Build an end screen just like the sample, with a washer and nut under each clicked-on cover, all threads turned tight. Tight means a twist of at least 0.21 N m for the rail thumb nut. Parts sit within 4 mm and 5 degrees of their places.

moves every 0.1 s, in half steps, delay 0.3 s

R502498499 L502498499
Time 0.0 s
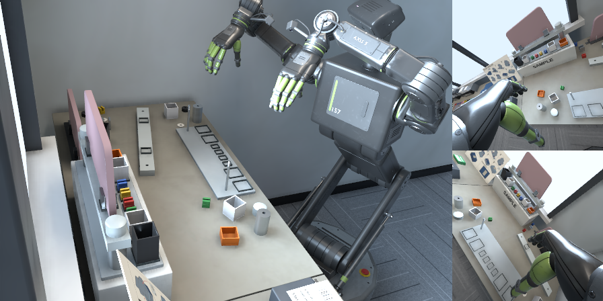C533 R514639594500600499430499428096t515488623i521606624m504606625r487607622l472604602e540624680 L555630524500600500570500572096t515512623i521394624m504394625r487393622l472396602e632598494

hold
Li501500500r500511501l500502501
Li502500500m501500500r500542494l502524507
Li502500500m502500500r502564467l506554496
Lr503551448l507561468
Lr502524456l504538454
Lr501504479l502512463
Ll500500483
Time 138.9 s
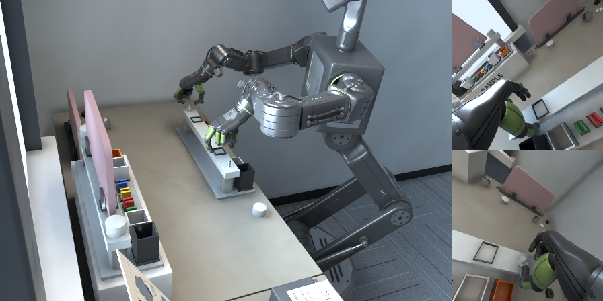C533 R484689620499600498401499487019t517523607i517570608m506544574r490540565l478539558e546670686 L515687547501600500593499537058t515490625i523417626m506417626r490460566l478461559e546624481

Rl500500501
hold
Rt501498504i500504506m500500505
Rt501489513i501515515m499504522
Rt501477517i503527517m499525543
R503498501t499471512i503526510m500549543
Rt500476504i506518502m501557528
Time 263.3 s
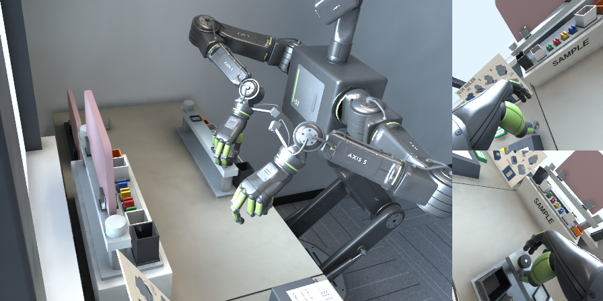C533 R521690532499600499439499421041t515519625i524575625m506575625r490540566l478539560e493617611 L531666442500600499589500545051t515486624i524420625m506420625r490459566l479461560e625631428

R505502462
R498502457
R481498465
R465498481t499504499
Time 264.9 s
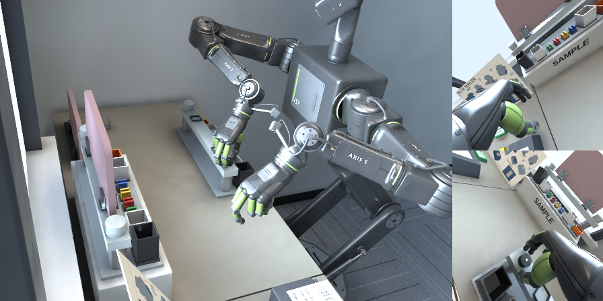C533 R521690532499600499439499421043t513516624i524575625m506575625r490540566l478539560e493618612 L531666442500600500589500545051t515486624i524420625m506420625r490459566l479461560e625631428

hold
Rt500504500i500496500m500495500
R499496503t500505500
R498496504i500496500m500495500e503488501
Rt500504500i500496500m500495500e502490499
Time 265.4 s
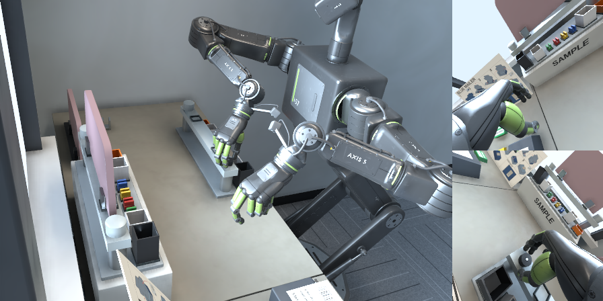C533 R521690532499600499439499421040t515519624i524575625m506575625r490540566l478539560e493618612 L531666442500600499589500545051t515486624i524420625m506420625r490459566l479461560e625631428

Rt500504500i500496500m500495500
Rt500504500i500496500m500495500
Rt500504500i500496500m500495500
Rt500499500i500496500m501500500
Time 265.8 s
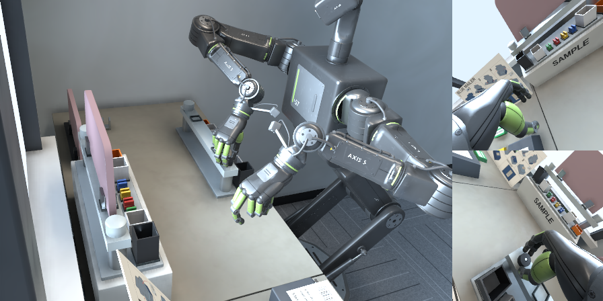C533 R521690532499600499439499421029t515525624i524569625m506568625r490540566l478539560e493617612 L531666442500600499589500545051t515486624i524420625m506420625r490459566l479461560e625631428

R501500502500506500500t500501500i499500500m500499500
R501500502500536500500t501516496i499494498m500492497r500500498l501500499
R501500502500568500500t503531489i498487496m499485494r500500497l501500497
R502498499500584500500t504532488i498485495m499484493e507516403
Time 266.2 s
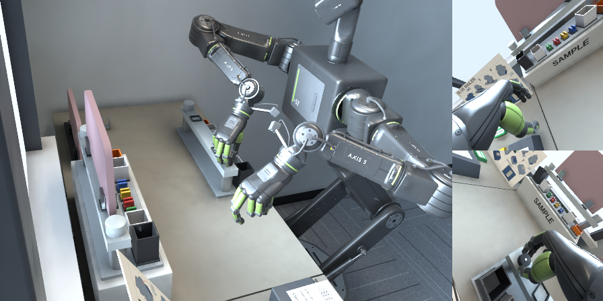C533 R521690532499600499438499422025t515526625i524566625m506566626r490540566l478539560e493617611 L531666442500600499589500545051t515486624i524420625m506420625r490459566l479461560e625631428

R502498499501582502500t505534485i498484494m499483491r500500497l501500497
R502498499501552502500t506537483i497482494m500482491r500500497l501501497
Rt507539481i497482493m500481490
Rr500500497l500500498
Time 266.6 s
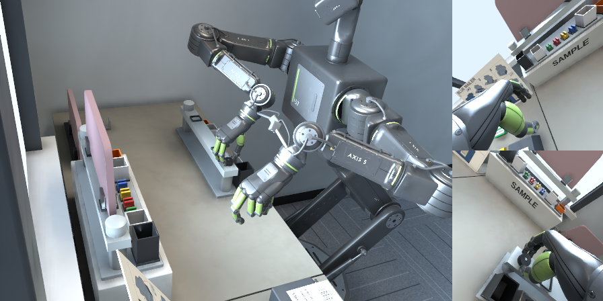C533 R521690532500600499409500459020t514529624i524564625m506564625r490540563l479539557e493620599 L531666442500600499589500545051t515486624i524420625m506420625r490459566l479461560e625631428

Rl500500498
R500496500498506501500r500501497l500500498
R499498498498536501500
R499498498500568500500i497481493r500501498l500501498e517502439
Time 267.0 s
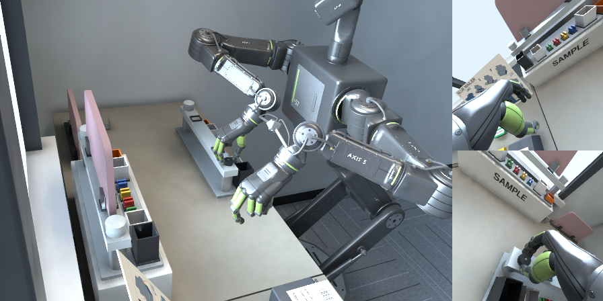C533 R521690533499600500404499473020t514530624i523565625m507564625r490540560l479540554e494622592 L531666442500600499589500545051t515486624i524420625m506420625r490459566l479461560e625631428

R499498498500584500500e527468428
R496498498500582500500e529458439
R497496499498552501500t508538481r500501499l500501499
R497496499498520501500
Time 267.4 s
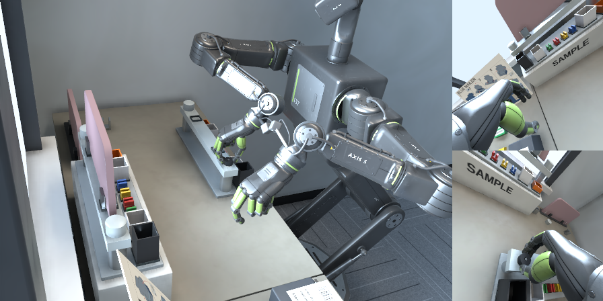C533 R521690532499600500401499515020t514529624i523564625m507564625r490541557l479541552e498620582 L531666442500600499589500545051t515486624i524420625m506420625r490459566l479461560e625631428

hold
Ri498481493r499501499
Rt505530488i499486495m498485493
Rt502511497i499495499m499495498r500501500
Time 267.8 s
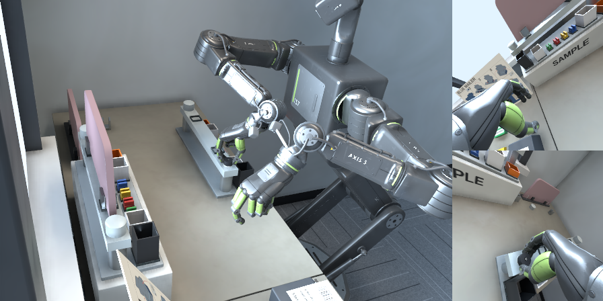C533 R521690532499600500407499537020t515529624i523565625m507564625r490542556l478541551e500618577 L531666442500600499589500545051t515486624i524420625m506420625r490459566l479461560e625631428

Rt500499500i499501500m500501500r501499501
Rt500497500i499503500m501503500
Rt500496500i500505500m501505500
Rt501494500i500508500m500508500r500498503l500499503
Rt501494500i500504500m500506500r499499506
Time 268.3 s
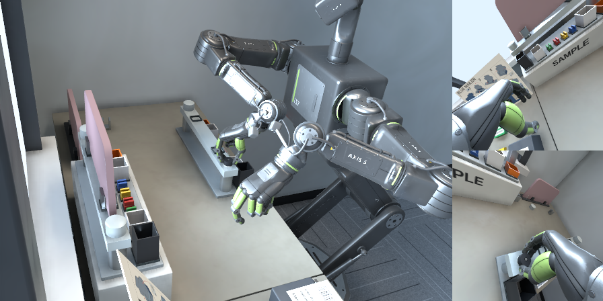C533 R521690532499600500407499537025t514526624i523566625m507566625r491542557l478542551e500618577 L531666442500600499589500545051t515486624i524420625m506420625r490459566l479461560e625631428

Rt501497500m499503500l501498506
Rt501500500r500500503l500499503
Rt500501500r500500502
R501496502500494500500t500501500m500499500r500500502l500500502
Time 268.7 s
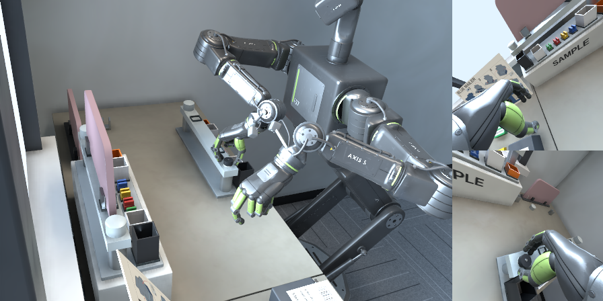C533 R521690532499600500407499537037t515521624i523572625m507572625r490540561l478540553e500618577 L531666442500600499589500545051t515486624i524420625m506420625r490459566l479461560e625631428

R502496503500464500500
R503498505500432500500r500500502e489474537
R503498505500416500500r500500502l500500502
R503498505500412500500
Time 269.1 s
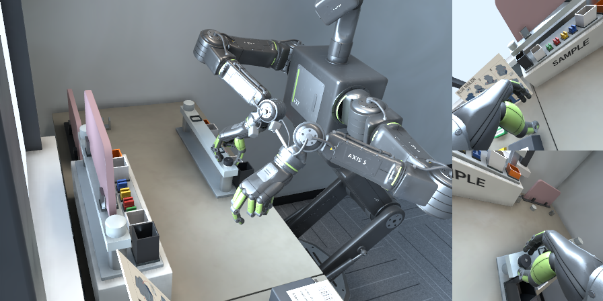C533 R521690532499600500404499527036t515521624i523572625m506572625r490540564l478539557e499617579 L531666442500600500589500545051t515486624i524420625m506420625r490459566l479461560e625631428

R500498504500412500500l501500501e485476576
R500498504500414500500l501500501
R502496503500414500500e490482592
R502498503499418498500t500504500i500496500m500495500
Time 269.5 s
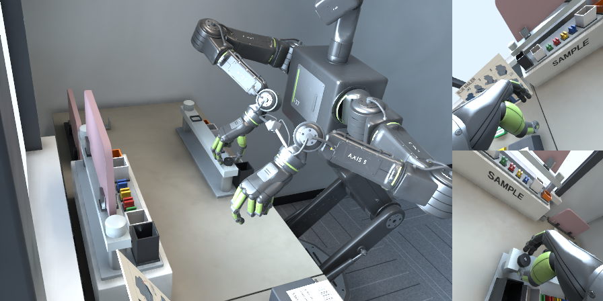C533 R521690532499600500407499464035t515521624i523572625m506572625r490540566l478539559e496611592 L531666442500600499589500545051t515486624i524420625m506420625r490459566l479461560e625631428

R500498504497448499500
Rt500504500i500496500m500495500
R501500502500498500500t500503500i500501500m500498500
Rt500503500m500500499
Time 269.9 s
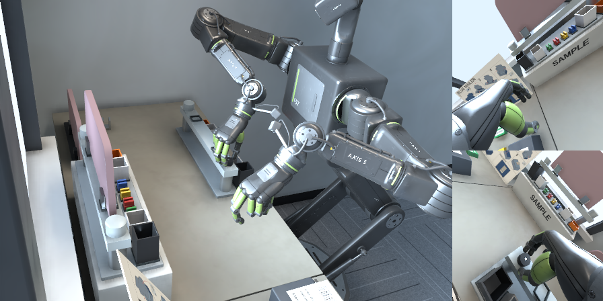C533 R521690533499600500437499422031t515523624i523570625m506569625r490540566l479539560e495609607 L531666442500600499589500545051t515486624i524420625m506420625r490459566l479461560e625631428

Rt500503500m500501500
R502498503t500503500
Rt500504500
Rt499501500
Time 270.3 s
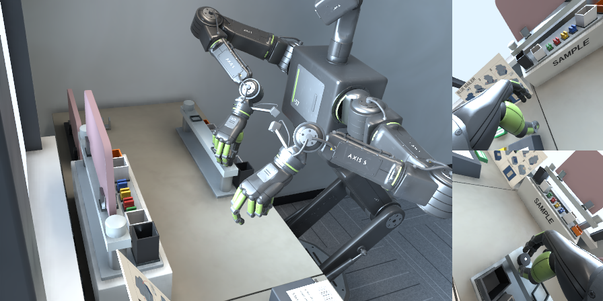C533 R521690533499600499440499420027t515527624i523570625m506568625r490540566l479539560e495609610 L531666442500600500589500545051t515486624i524420625m506420625r490459566l479461560e625631428

Rt501513496i500493498m500492497r500500499l500500499
Rt503528489i499486496m499485494r500500497l500500497
Rt505538481i498480494m499480491
Ri498482495r500500497l501500497
Rt504537482m499480492r500500497l501501498
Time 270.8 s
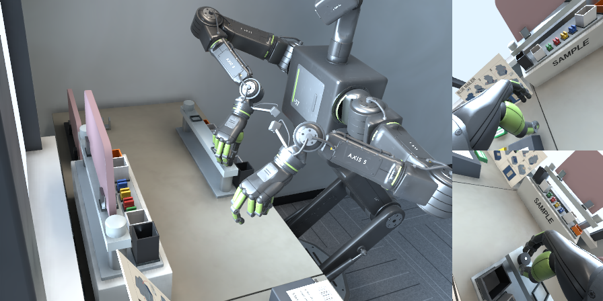C533 R521690533499600499440499420022t516530624i524568624m506567625r490540565l479539559e495609610 L531666442500600499589500545051t515486624i524420625m506420625r490459566l479461560e625631428

Rr500500497l501501498
R500498500i497482494r500500497l500500498
R500500500500506500500m501482491r500500497l500500498e501494490
R500500500500536500500e501500458
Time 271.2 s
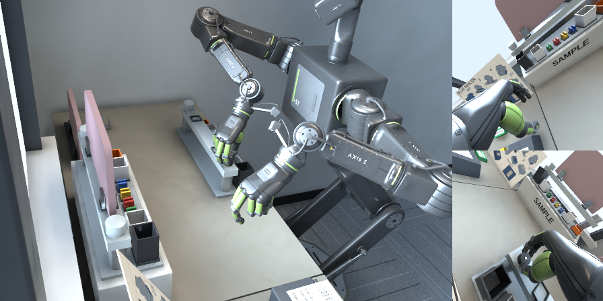C533 R521690533499600499440499420019t516531624i525567625m505565625r490540561l479540555e495609610 L531666442500600499589500545051t515486624i524420625m506420625r490459566l479461560e625631428

R500500500500570500500r500501497l500501498
R502500499500586500500e507516405
R499500498500582500500
R500500500500552500500t507537481r499501499l500501499
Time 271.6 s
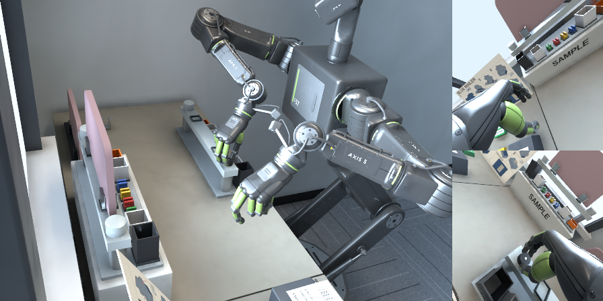C533 R521690533499600499426499432020t515531624i525566625m507566625r490540559l479540553e495609606 L531666442500600499589500545051t515486624i524420625m506420625r490459566l479461560e625631428

R498498501500520500500
hold
Rt509537481m498481491r500502499
R498500501500506500500
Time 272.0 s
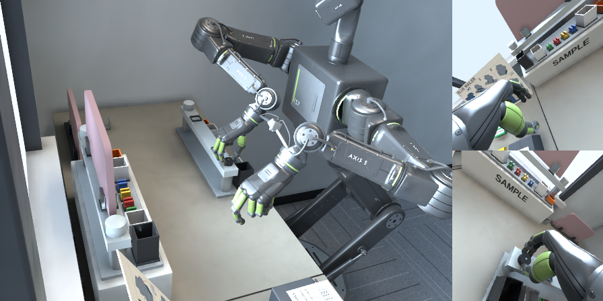C533 R521690532499600499404499473019t512531623i525565625m507566625r490541557l478541552e496613590 L531666442500600499589500545051t515486624i524420625m506420625r490459566l479461560e625631428

R498500501500536500500
R497500499500570500500e513518443
R496498498500586500500
R496498500500582500500e519516447
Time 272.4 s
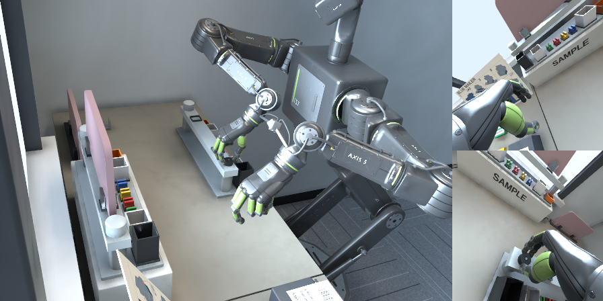C533 R521690532499600499401499483019t514531624i525566625m504565624r490543556l478542551e497614587 L531666442500600499589500545051t515486624i524420625m506420625r490459566l479461560e625631428

R496498500500552500500
hold
R497498502500506500500t509537481i496483494
hold
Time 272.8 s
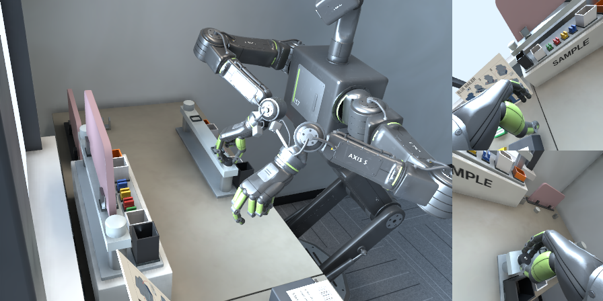C533 R522690532500600500406500535019t514531623i525566625m504565624r490543556l478542551e500617577 L531666442500600499589500545051t515486624i524420625m506420625r490459566l479461560e625631428

hold
Rt505529488i498486496m501487495
Rt501510497i499495499m501496499
Rt499499500i500501500m500501500
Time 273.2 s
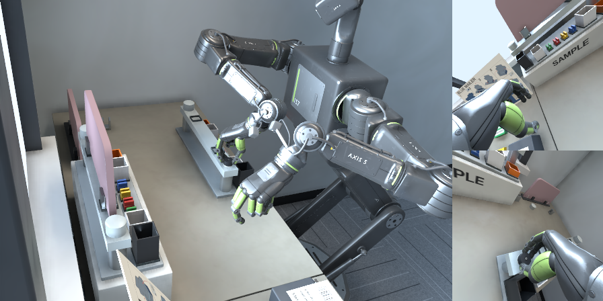C533 R522690532500600500407500537019t516531624i524566625m504564624r490543556l478542551e500617577 L531666442500600499589500545051t515486624i524420625m506420625r490459566l479461560e625631428

R496498500t499497500i500503500m500503500
Rt500496500i500505500m500505500
Rt500493500i500507500m501508500r500498504l501498502
Rt501493500i500502500m502506500r500499503l500499503
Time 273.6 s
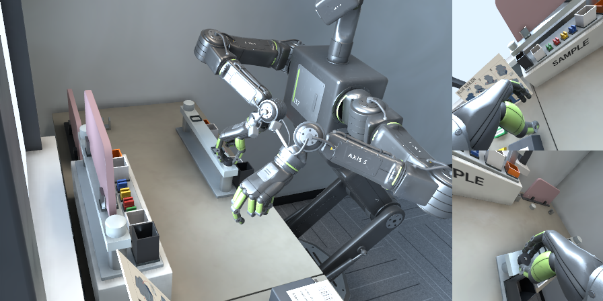C533 R521690532500600500407500537024t515528624i524568625m504566625r490543556l478542551e500617577 L531666442500600499589500545051t515486624i524420625m506420625r490459566l479461560e625631428

Rt500496500m502502500r500498507l501498506
Rr500500504
Rt500501500r500500504l500500503
R502498503500494500500r500500502l500500502
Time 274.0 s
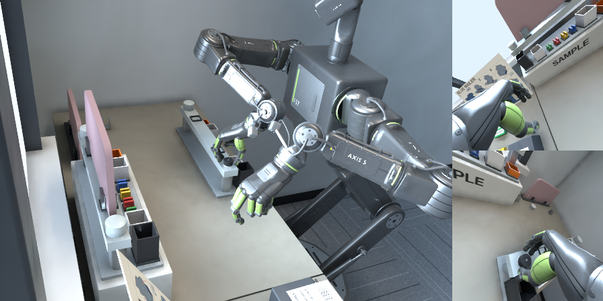C533 R521690532500600500407500537036t515521624i524573625m505573625r490542559l478540554e500617577 L531666442500600499589500545051t515486624i524420625m506420625r490459566l479461560e625631428

R500498504500464500500r500500502l500500502e498482515
R500498504498430501500
R501496506498416501500r500499501
R501496506500414500500r500499501e487476561
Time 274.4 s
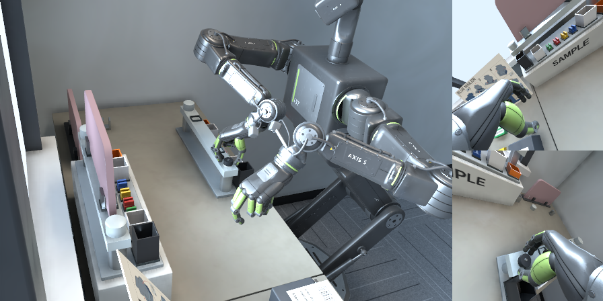C533 R521690532500600500404500527035t515522624i524572625m506572625r490541564l478539558e500616579 L531666442500600500589500545051t515486624i524420625m506420625r490459566l479461560e625631428

R502498503500414500500
R502498503500412500500r500500501e490480581
R500498504500412500500
R500496504500420500500t500504500i500496500m500496500e495486589
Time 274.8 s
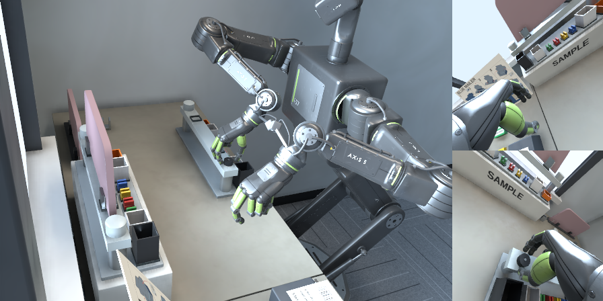C533 R521690532499600500407499464035t515522624i524572625m506572625r490540565l479539559e496610592 L531666442500600499589500545051t515486624i524420625m506420625r490459566l479461560e625631428

R500498504499450498500
Rm500496500
Rt500503500i500501500m500496500
R503500501500500500500t500503500m500496500
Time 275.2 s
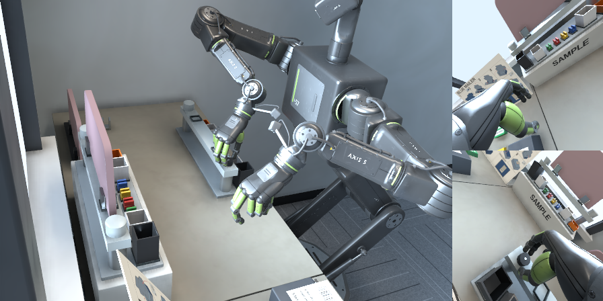C533 R521690533499600500439499421030t515525624i524569625m506569625r490540566l479539559e495608609 L531666442500600499589500545051t515486624i524420625m506420625r490459566l479461560e625631428

Rt500503500m500496500
Rt500503500m500501500
Rt500503500i500501500
Rt500509497i499496499m500495498r500500499l500500499
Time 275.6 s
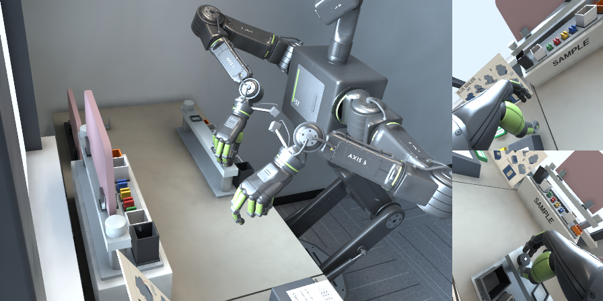C533 R521690533499600500440499420025t515527624i524570625m506566625r490540566l479539559e495608609 L531666442500600500589500545051t515486624i524420625m506420625r490459566l479461560e625631428

Rt501517495i499491499m500489497r500500497l500500497
Ri499491498l501500497
Rt502519494i499491498m500488496r500500497
Rt502524491i499490497m499487494r500500497l501501498
Rt503526490i499489497m499486494l501500498
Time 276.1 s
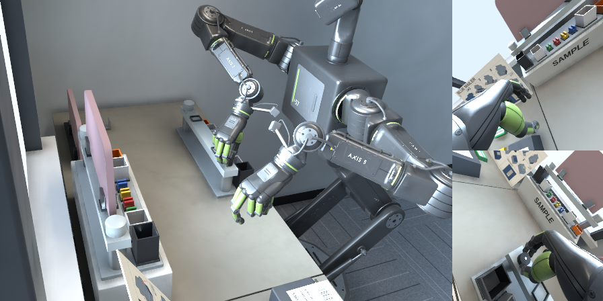C533 R521690533499600500440499420021t515530624i523568625m506565625r490540564l479540557e495608609 L531666442500600499589500545051t515486624i524420625m506420625r490459566l479461560e625631428

R501500502498506501500t503527490i499487497m499485494r500500497l500500498
R501500502500536500500r500500497l500500498e500504461
R501500502500568500500t504529488i498487496l500500498
R502500499500584500500t504532486i497485495m500483493r500501497l500501498e506514408
R500500500500582500500t505536483i497483494m500481491l500501498
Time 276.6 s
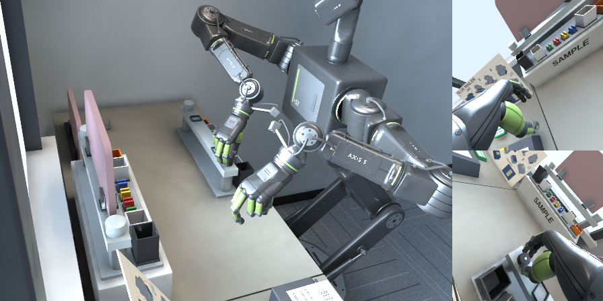C533 R521690533499600499436499423020t515531624i524567625m505564625r490540560l479540554e495608606 L531666442500600499589500545051t515486624i524420625m506420625r490459566l479461560e625631428

R500500500501552502500t506538482i498482494
R500500500501520502500t506538481i498483494r499501499l500501499
Rt507538481m499480490
hold
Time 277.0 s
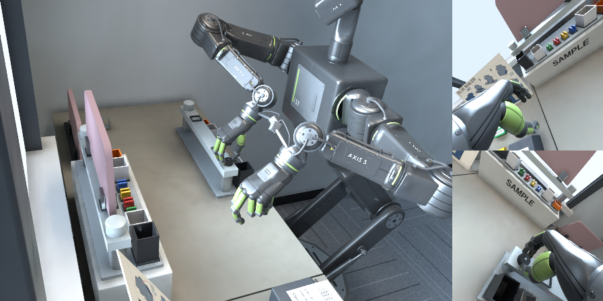C533 R521690533499600500405499469019t514531624i524566625m506564625r490541557l479541552e497612590 L531666442500600499589500545051t515486624i524420625m506420625r490459566l479461560e625631428

R500500500499506498500r500502499
R499500498499536498500
R499500498500568500500e512518446
R498500497498584501500
